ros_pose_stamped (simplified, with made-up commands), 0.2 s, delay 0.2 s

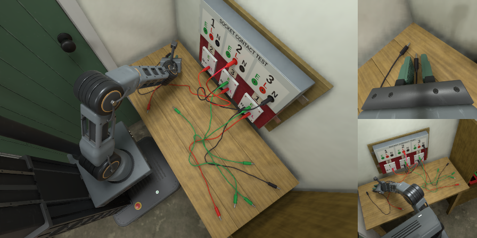R 573 273 822, 57 65 -51, 76 -65 0, 19. Base. Camera 294 -270 1541, 15 33 -93, 82 -56 -7
pose: {position: {x: 0.5725, y: 0.2734, z: 0.8216}, orientation: {x: -0.788, y: -0.362, z: -0.453, w: 0.206}}
gripper: {position: 0.0185}
base: {forward: 0.0000, left: 0.0000, turn_left: 0.000}

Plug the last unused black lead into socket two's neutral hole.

pose: {position: {x: 0.5739, y: 0.2853, z: 0.8086}, orientation: {x: -0.796, y: -0.344, z: -0.457, w: 0.196}}
gripper: {position: 0.0215}
